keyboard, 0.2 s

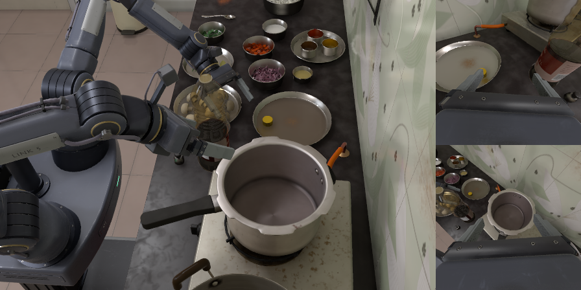R -65 627 566, 64 69 33, 60 -18 -78, 110. L -22 969 999, 52 48 -71, -79 -4 -61, 110. Camera 1062, -5 75 66, 100 7 0

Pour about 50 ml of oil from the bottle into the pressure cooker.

L> a28 r8 s11 k5 e5 l4
